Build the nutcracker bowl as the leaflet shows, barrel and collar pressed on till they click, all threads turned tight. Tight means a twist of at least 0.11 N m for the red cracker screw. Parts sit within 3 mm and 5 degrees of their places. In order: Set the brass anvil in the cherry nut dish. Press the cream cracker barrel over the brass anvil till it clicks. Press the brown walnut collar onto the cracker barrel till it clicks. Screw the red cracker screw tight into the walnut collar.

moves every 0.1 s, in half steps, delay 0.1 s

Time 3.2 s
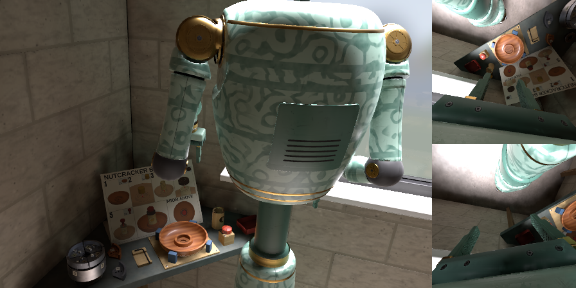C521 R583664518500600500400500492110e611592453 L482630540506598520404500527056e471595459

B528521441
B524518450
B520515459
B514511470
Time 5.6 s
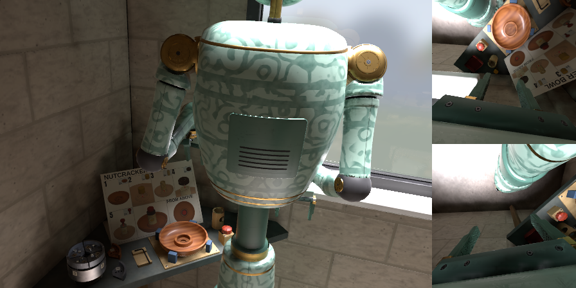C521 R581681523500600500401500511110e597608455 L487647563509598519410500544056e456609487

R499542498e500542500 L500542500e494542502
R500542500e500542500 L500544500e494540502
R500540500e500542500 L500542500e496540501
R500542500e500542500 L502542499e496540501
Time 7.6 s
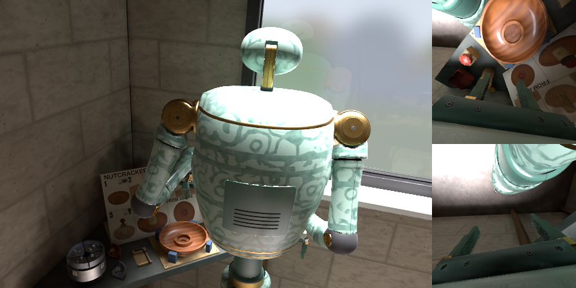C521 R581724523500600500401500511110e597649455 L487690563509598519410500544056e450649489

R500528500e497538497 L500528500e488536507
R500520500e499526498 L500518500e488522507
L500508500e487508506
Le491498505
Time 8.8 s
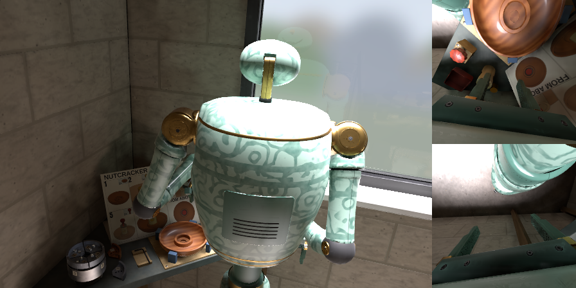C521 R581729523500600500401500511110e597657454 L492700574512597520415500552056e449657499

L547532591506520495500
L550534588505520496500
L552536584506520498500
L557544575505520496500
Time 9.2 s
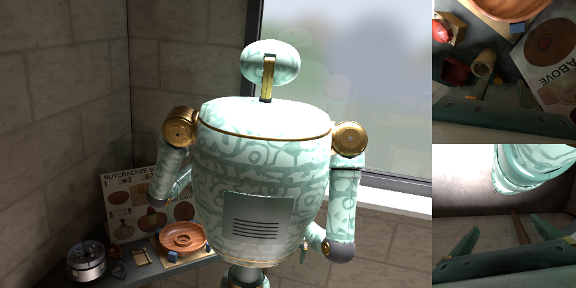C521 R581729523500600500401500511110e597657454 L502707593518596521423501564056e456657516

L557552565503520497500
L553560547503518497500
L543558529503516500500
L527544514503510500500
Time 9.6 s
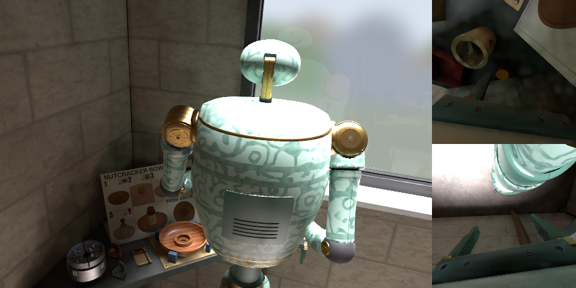C521 R581729523500600500401500511110e597657454 L513718605522596520432501574056e467655530

L514526507
L504514502
L501506502
L501502502
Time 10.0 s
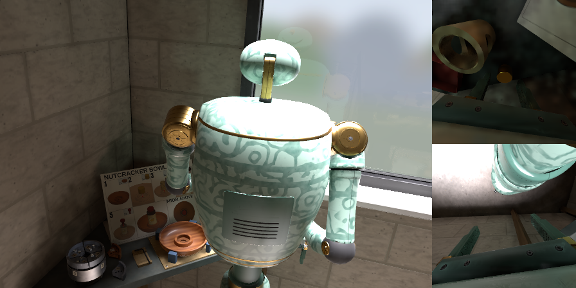C521 R581729523500600500401500511110e597657454 L516724607523595520435500576056e471653533

hold
hold
L503512503
L506524508
L511526509
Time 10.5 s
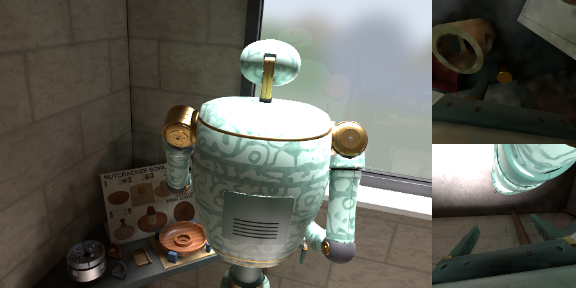C521 R581729523500600500401500511110e597657454 L516725607523595520435500576056e472653534

L509522508
L504512505
hold
hold
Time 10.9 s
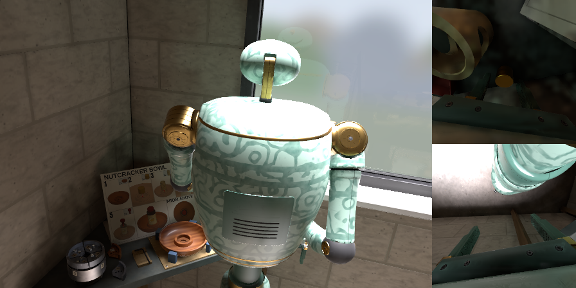C521 R581729523500600500401500511110e597657454 L518729609523595520435500576056e476652537

L500500500500500500463
L500500500
hold
hold
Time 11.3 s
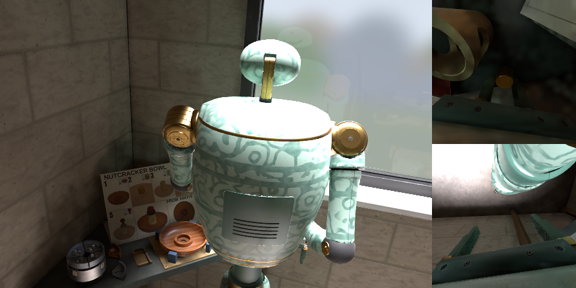C521 R581729523500600500401500511110e597657454 L518730609523595520435500576035e476652537

L497494500
L488474495
L474450485499500498500
L456434469
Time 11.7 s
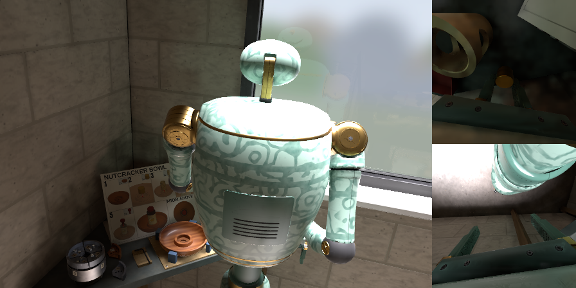C521 R581730523500600500401500511110e597657454 L516726608523595520435500576035e474652536

L443430456500498500500
L436438442500498500500
L437452430
L441466419e433504423
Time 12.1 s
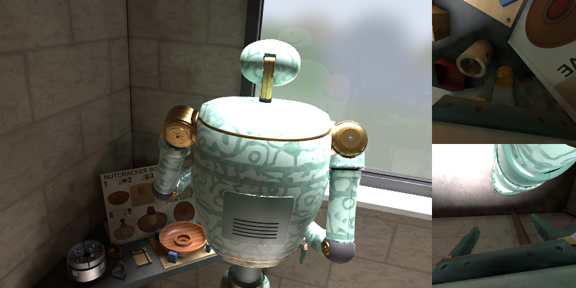C521 R581730523500600500401500511110e597657454 L503712596523595520434500575035e456656521

L445476413e438500419
L447486406
L451494403
L452502402500502500500
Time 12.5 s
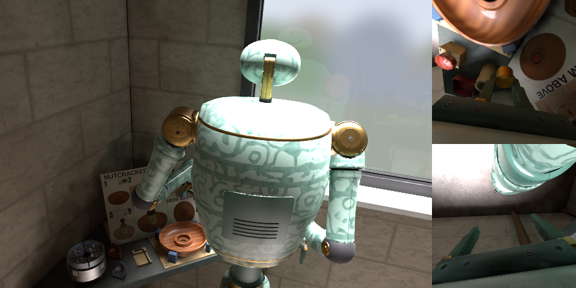C521 R581729523500600500401500511110e597657454 L492709577523595520434500575035e443654504

L454508401
L455514402e452466415
L457520405497502500500e461464418
L462524414
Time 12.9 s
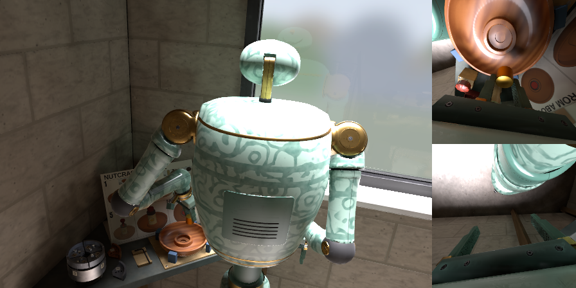C521 R581729523500600500401500511110e597657454 L483711560523595520435500576035e434649490

L469528429
L481524459
L492520484
L500512497
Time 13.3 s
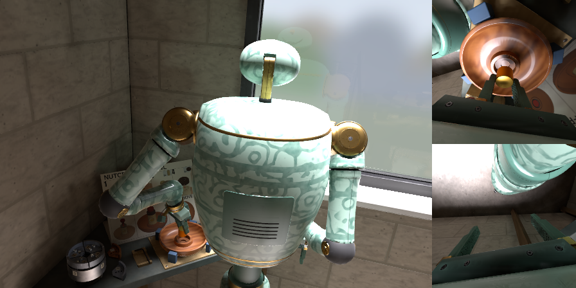C521 R581729523500600500401500511110e597657454 L477717548523595519435500576035e429643478

L503506500
hold
hold
hold
L503500503
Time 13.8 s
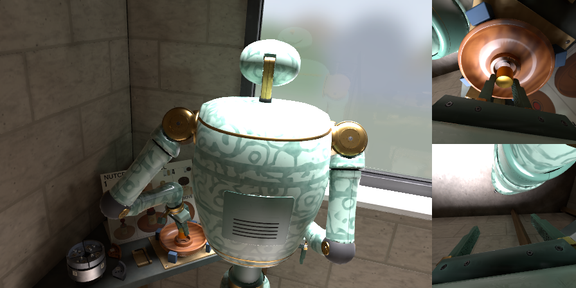C521 R581729523500600500401500511110e597657454 L478718548523595519435501576035e429644478

L507504505
L505512503
L503518500
L502522499
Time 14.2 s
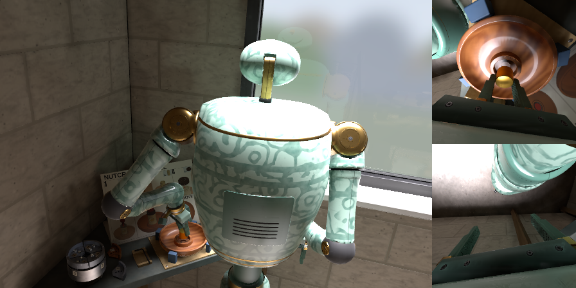C521 R581729523500600500401500511110e597657454 L479720548523595519435501576035e430645479

L502520499
L499518498
L499512498
L500506500
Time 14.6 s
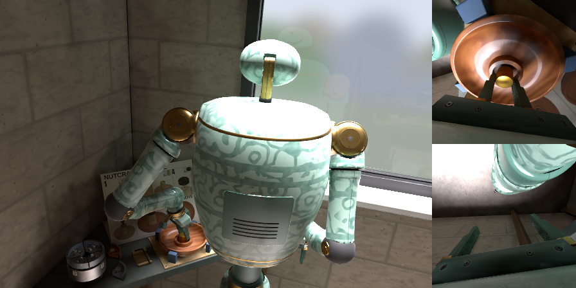C521 R581729523500600500401500511110e597657454 L479725548523595519435501576035e432646479

hold
hold
hold
L500500500500500500540
L500500500500500500540
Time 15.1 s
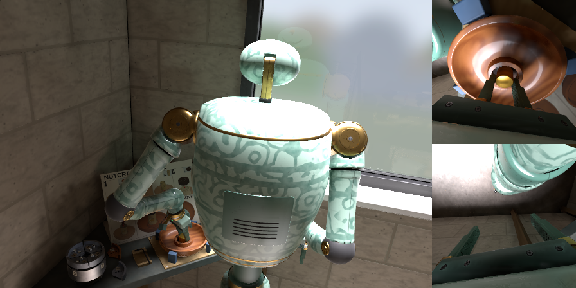C521 R581729523500600500401500511110e597657454 L479726548523595519435501576035e432647479

L502498499500500500538
L500500500
L503486503
L506458508502498499500
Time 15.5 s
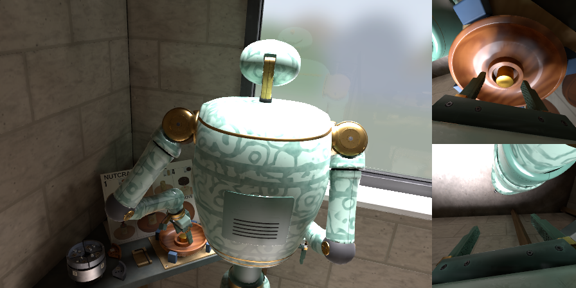C521 R581730523500600500401500511110e597657454 L479726548523595519435500576076e433647479

L525442524505496496500
L550446547508490494500e530524514
L569458567509486489500e553542526
L576468575511484488500
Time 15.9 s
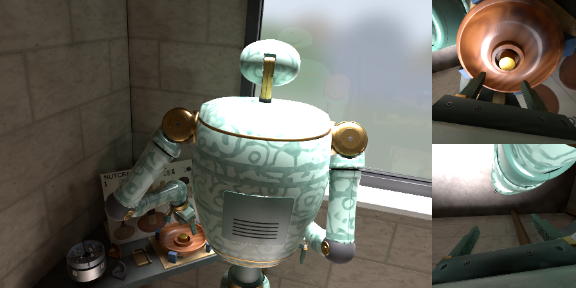C521 R581729523500600500401500511110e597657454 L486715555525594524431500573076e437650482

L578474575512484490500
L577476577512484490500
L573482572511486491500
L566488567511488491500
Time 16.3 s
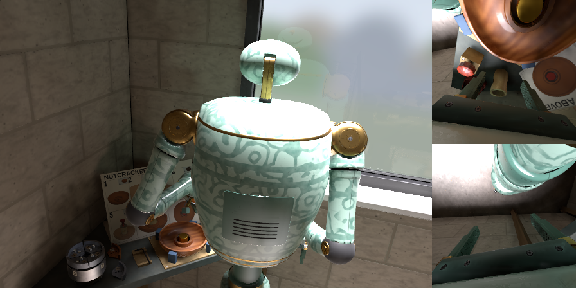C521 R581729523500600500401500511110e597657454 L502709571529589534423500564076e451658491

L551498549508490494500
L527506527
L509510511
L501508504
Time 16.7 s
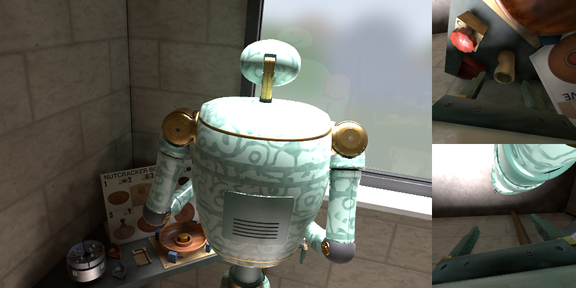C521 R581730523500600500401500511110e597657454 L511709580530587539420500560076e458661495

hold
L500502500
hold
hold
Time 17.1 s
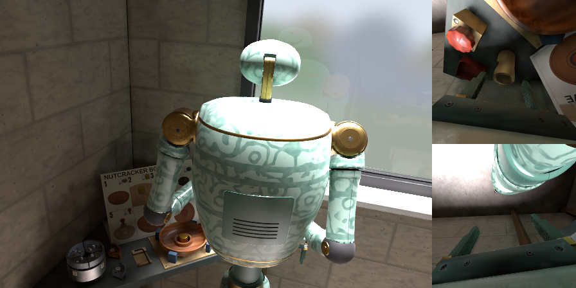C521 R581729523500600500401500511110e597657454 L511711580530587540420500560076e458661496

hold
L506516508
L511534517
L515544521
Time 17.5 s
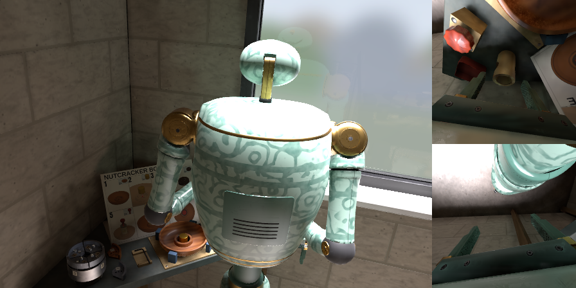C521 R581729523500600500401500511110e597657454 L512713581530587540420500560076e459661496

L514542523503500500500
L514538520
L511532517
L506520508
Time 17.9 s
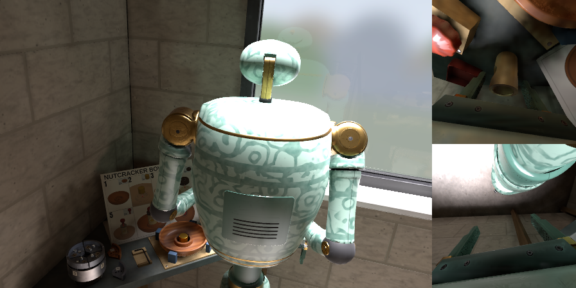C521 R581729523500600500401500511110e597657454 L515722586530586540420500560076e463661501

hold
hold
hold
L500500500500500500460
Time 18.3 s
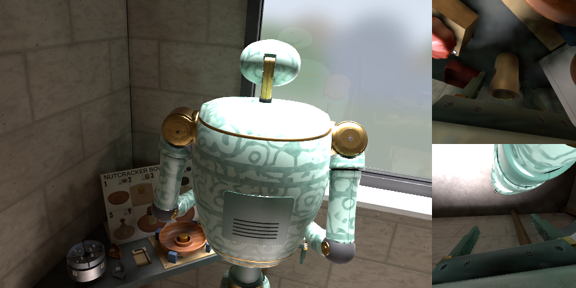C521 R581729523500600500401500511110e597657454 L515723587530586541420500560076e464662502

hold
hold
L500498500
L499494498
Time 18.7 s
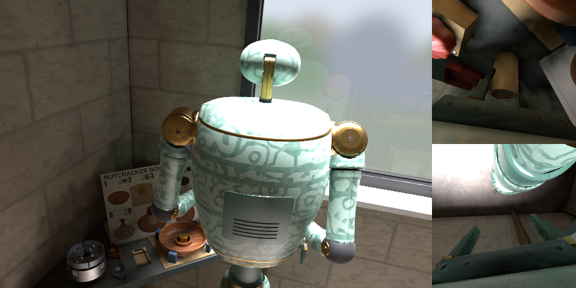C521 R581729523500600500401500511110e597657454 L515723587530586541420500560053e464662502

L496472495
L487450487499496498500
L467438470499490498500
L449438449500484500500
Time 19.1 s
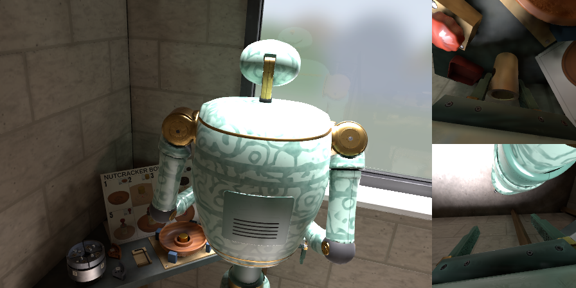C521 R581730523500600500401500511110e597657454 L514716585530586541419500558053e462661500

L435444434501478502500e474488412
L431454430500476500500
L429466427500474500500
L426478424500474500500
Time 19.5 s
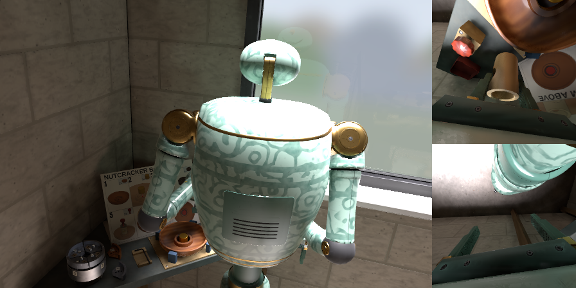C521 R581730523500600500401500511110e597657454 L498705569522586545410500543053e454657479

L423490421498474501500
L423498421498474501500
L431508427500476500500
L442514439501480502500
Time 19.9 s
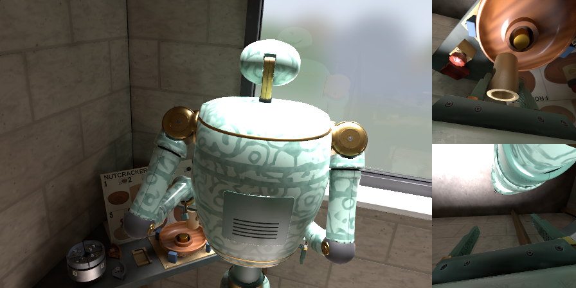C521 R581729523500600500401500511110e597657454 L484704555515587548404501528053e450651464

L465518464501488502500
L488518486
L499514498
hold
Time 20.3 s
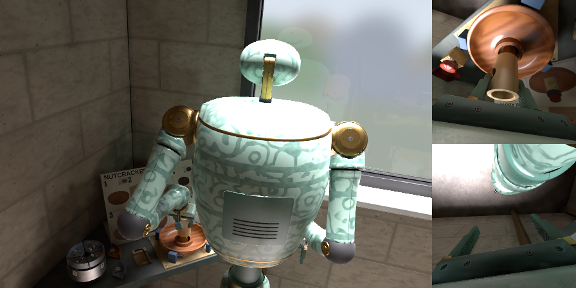C521 R581729523500600500401500511110e597657454 L478707549511586549402500521053e448645455

L500502500
hold
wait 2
L498502501
L497506503
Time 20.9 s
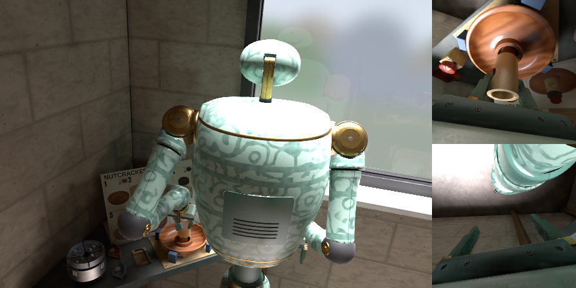C521 R581729523500600500401500511110e597657454 L478708549511586549402500521053e448645455

L497514503
L500522500
L500528500
L499528498
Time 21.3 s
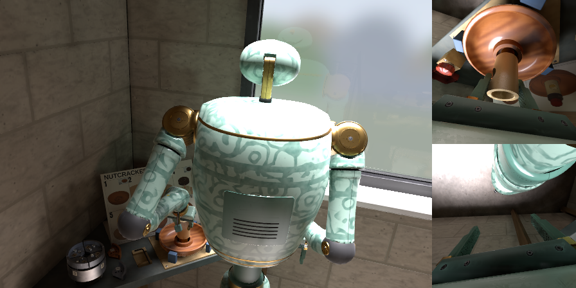C521 R581729523500600500401500511110e597657454 L478712549511586549402500521053e449646457

L500526497
L502526499
L500522500
L500518500
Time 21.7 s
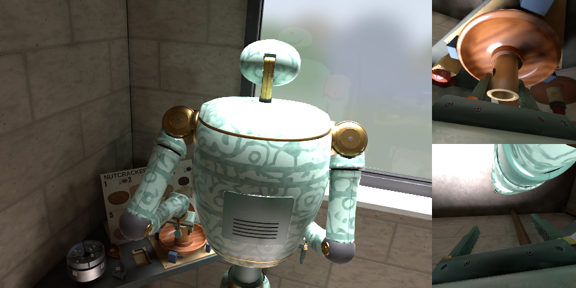C521 R581729523500600500401500511110e597657454 L478718549510586550402500521053e450647458

L500520497
L500526497
hold
L500518497
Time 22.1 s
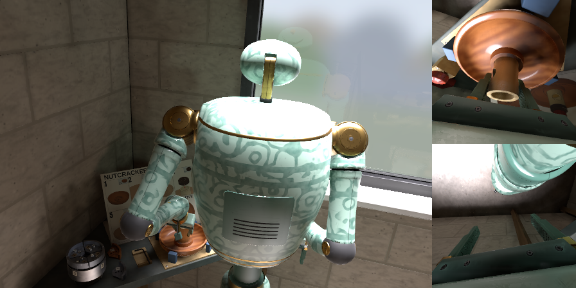C521 R581730523500600500401500511110e597657454 L478720550511586550402500520054e450647458

hold
hold
L500504497
L500498497
L502494499
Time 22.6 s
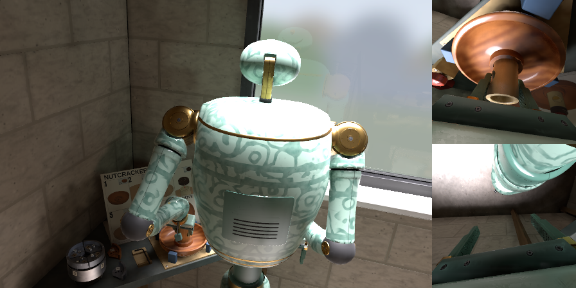C521 R581730523500600500401500511110e597657454 L478720550510586550402500520053e450647458

L502492499
hold
hold
hold
L500496500500500500527
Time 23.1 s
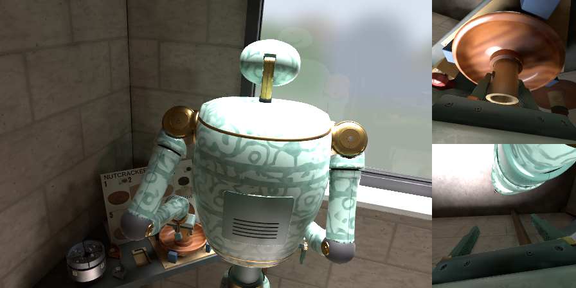C521 R581729523500600500401500511110e597657454 L478719549511586549402500521053e450647458

hold
hold
hold
L499482498
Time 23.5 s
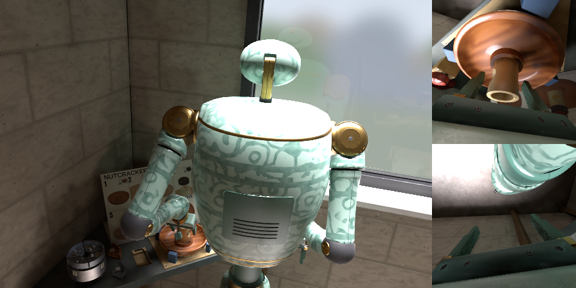C521 R581729523500600500401500511110e597657454 L478719549511586549402500521080e450647458

L499450498
L486428496498494501500
L462422492493488501500
L432442487488480502500
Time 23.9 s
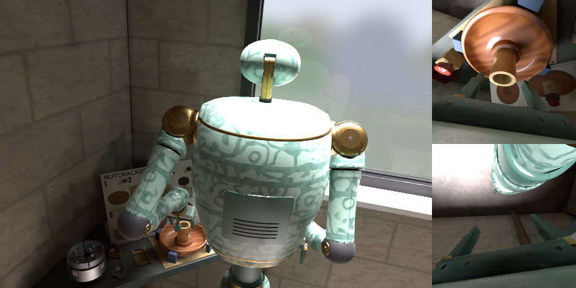C521 R581730523500600500401500511110e597657454 L474706548508587548401500517080e447644455

L405474480486472502500
L389502476483466501500
L384516474480464501500
L386524473479466499500
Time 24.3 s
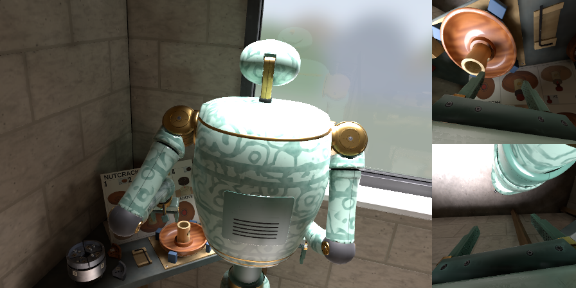C521 R581729523500600500401500511110e597657454 L456703545500592540400501498080e443640453

L387526474480466498500
L387526474482464497500
L389526473482464497500
L390526472481466495500
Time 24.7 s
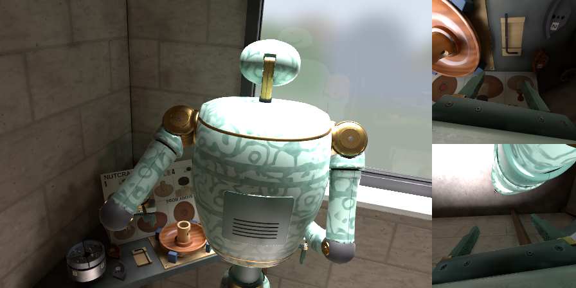C521 R581729523500600500401500511110e597657454 L432709539494597525404501473080e437637455

L390526474482466494500
L390526474482466494500
L393526475484466493500
L394528473484466490500e472502544
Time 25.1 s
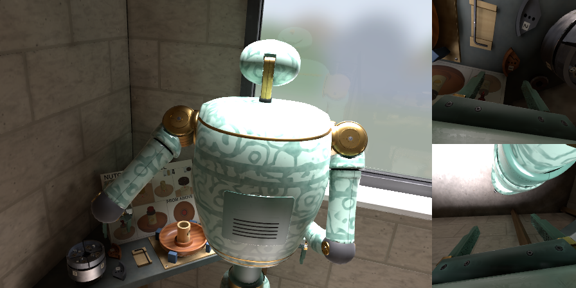C521 R581729523500600500401500511110e597657454 L407716533495599509415500447080e427635463

L394528473484464490500
L401530475487466490500
L411530478488470492500
L438528482492478494500
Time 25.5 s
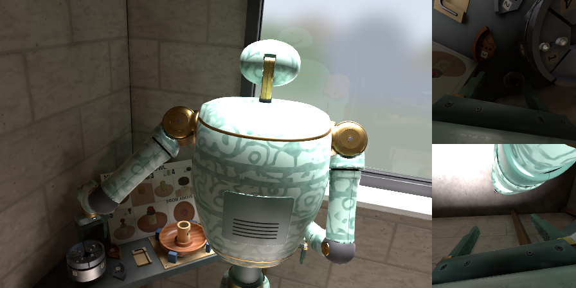C521 R581729523500600500401500511110e597657454 L386722528502600499430501428080e422636475

L471524490496490498500
L495516497
L502510499
hold
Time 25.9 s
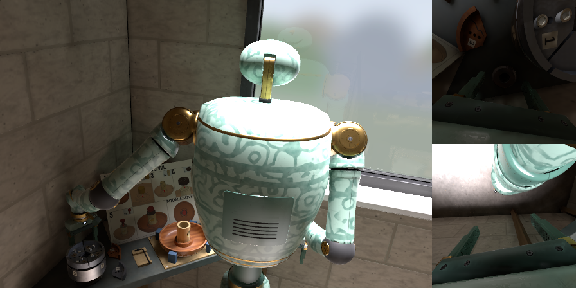C521 R581729523500600500401500511110e597657454 L382726527504600497434500425080e421637480

hold
hold
hold
L498518501
L496536501
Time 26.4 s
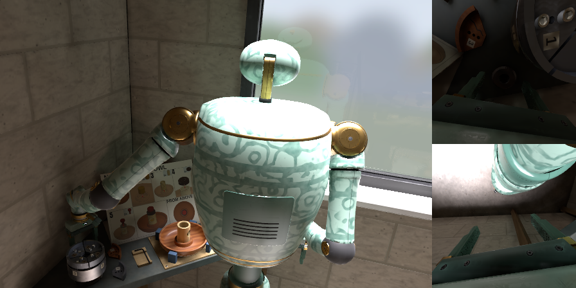C521 R581729523500600500401500511110e597657454 L382726527503600497433500425080e422637480

L494542502
L496534501
L498520501
hold
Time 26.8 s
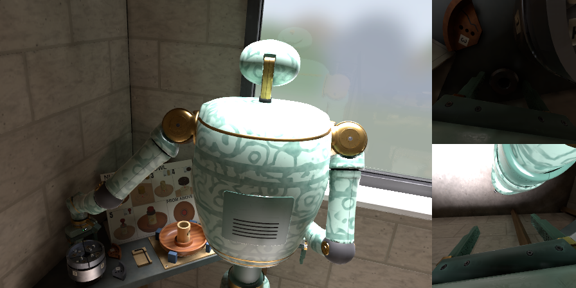C521 R581729523500600500401500511110e597657454 L381734528503600497433500425080e423640486

hold
hold
L499500498500500500461
hold
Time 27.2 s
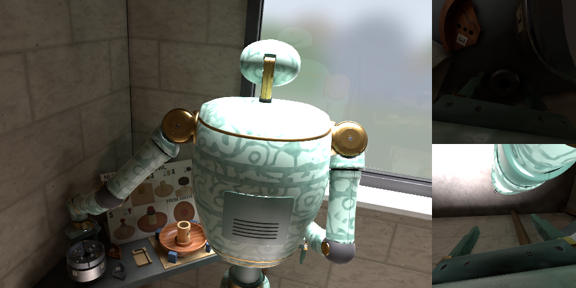C521 R581729523500600500401500511110e597657454 L381735528503600497433500425080e423641487

hold
hold
L506484501
L513460503500502500500
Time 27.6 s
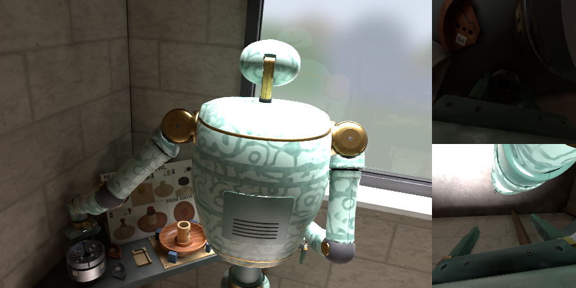C521 R581729523500600500401500511110e597657454 L381735528503600497433500425056e423641487

L535444507500504500500
L564442514499508498500
L588450518499512498500
L599458522499514498500
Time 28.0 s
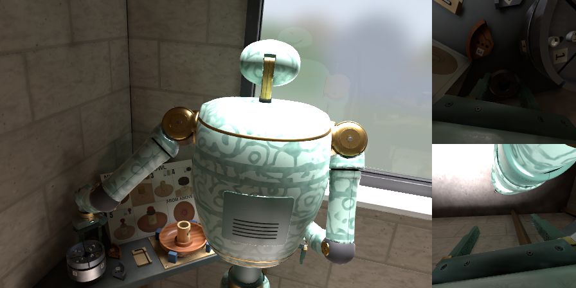C521 R581729523500600500401500511110e597657454 L390724530502600497430499428056e423637477

L604464522499514498500e514498470
L606468524500514497500
L604470522500514497500
L604470522499514498500
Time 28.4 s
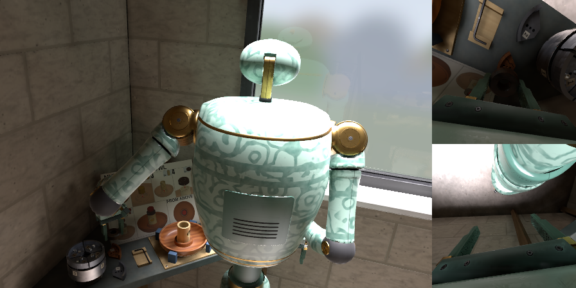C521 R581730523500600500401500511110e597657454 L412716534502600496423499436056e425636470

L606470524499512498500
L607470525502512499500e511516509
L606470524502514499500e511520517
L606470524499514498500e511522525
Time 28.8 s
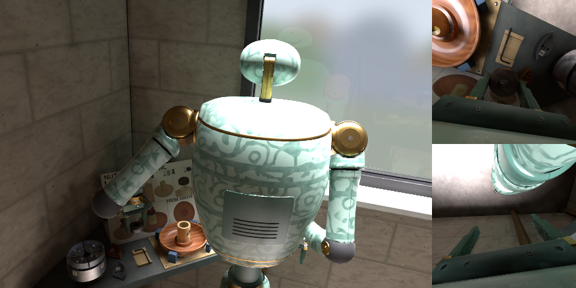C521 R581730523500600500401500511110e597657454 L433710539502600496418499443056e426638470

L604472525499514498500e511524535
L604474525499514498500e518530540
L606476524502514499500
L606478524502514499500
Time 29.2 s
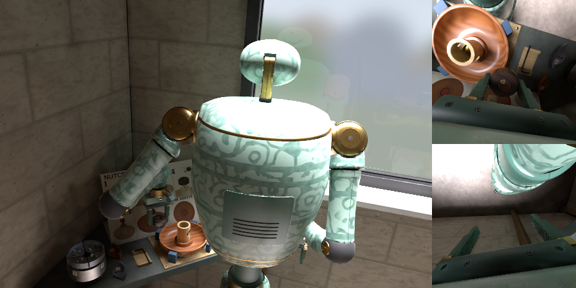C521 R581729523500600500401500511110e597657454 L458704544501600496412499453056e431645479

L602486522499512498500
L592498520499512498500
L567508515
L532514507502504499500
